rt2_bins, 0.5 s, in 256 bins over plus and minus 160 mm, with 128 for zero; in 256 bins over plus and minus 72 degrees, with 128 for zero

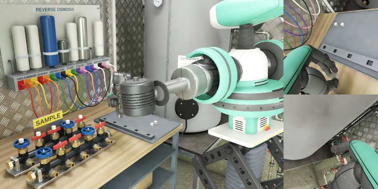R 264 -355 400, -1 0 -100, 88 -48 -1, 96, tips 15 -12 123, 21 106 124, 4 106 125, -13 107 122, -28 104 102. L 415 332 124, 0 0 -100, -94 33 0, 9, tips 15 -34 124, 24 -58 125, 6 -58 125, -9 -41 57, -21 -41 52. Base. Camera -539 911 597, 76 -56 -32, -59 -81 1

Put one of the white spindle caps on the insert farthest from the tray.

0 128 128 128 128 128 128 0 128 128 128 128 128 128 128 128 128 128 128 128 128 128 128 99 230 152 127 127 122 255 128 128 128 128 128 128 128 128 128 128 126 127 128 127 127 128 128 128
